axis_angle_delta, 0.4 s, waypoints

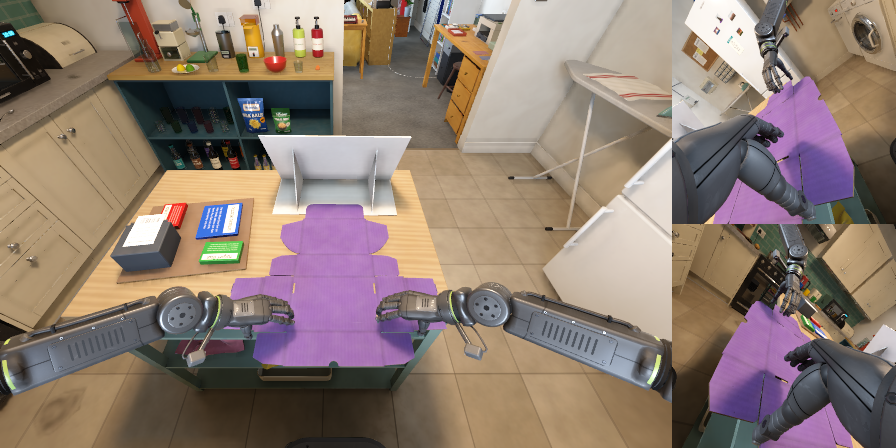R 375 -144 899, 5 22 -98, 28 93 22, 81, tips 13 -11 103, 18 89 104, 3 90 105, -11 90 102, -24 88 86. L 367 149 897, 6 -20 -98, -29 94 -21, 81, tips 13 10 103, 18 -89 104, 3 -90 105, -11 -90 102, -24 -88 86. Base. Head 0 47. Camera 132 0 1493, 68 0 -73, 0 -100 0

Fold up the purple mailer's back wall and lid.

right position: 2.8 -1.7 2.2; rotation: 0.43 0.68 -0.60 17.1; gripper: 8.0; thumb: 0.0 0.0 0.0; index: 0.0 0.0 0.0; middle: 0.0 0.0 0.0; ring: 0.0 0.0 0.0; little: 0.0 0.0 0.0
left position: -6.2 -7.6 0.6; rotation: -0.15 -0.07 0.99 12.6; thumb: 0.0 0.0 0.0; middle: 0.0 0.0 0.0
base: 0.0 0.0 0.0
